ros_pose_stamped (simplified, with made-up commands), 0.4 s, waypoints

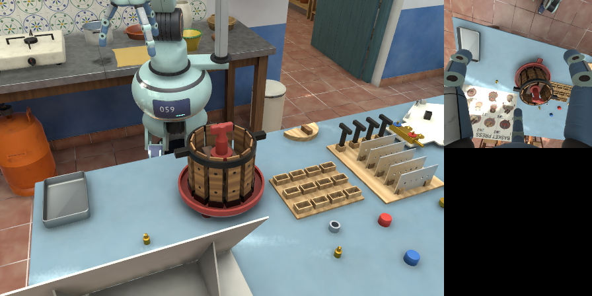R 422 -50 383, 0 0 -100, 0 100 0, 142, tips 0 -82 147, 71 41 147, -71 41 147. Base. Camera 1300 74 687, -80 8 -59, 10 100 1
pose: {position: {x: 0.4219, y: -0.0503, z: 0.3834}, orientation: {x: 0.000, y: 1.000, z: 0.000, w: 0.001}}
gripper: {position: 0.1421}
thumb: {thumb_x: 0.0000, thumb_y: -0.0818, thumb_z: 0.1467}
index: {index_x: 0.0708, index_y: 0.0407, index_z: 0.1467}
middle: {middle_x: -0.0707, middle_y: 0.0407, middle_z: 0.1468}
base: {forward: 0.0000, left: 0.0000, turn_left: 0.000}

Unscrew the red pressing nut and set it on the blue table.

pose: {position: {x: 0.4221, y: -0.0497, z: 0.3833}, orientation: {x: 0.000, y: 1.000, z: 0.000, w: 0.000}}
base: {forward: 0.1009, left: -0.0382, turn_left: 0.168}
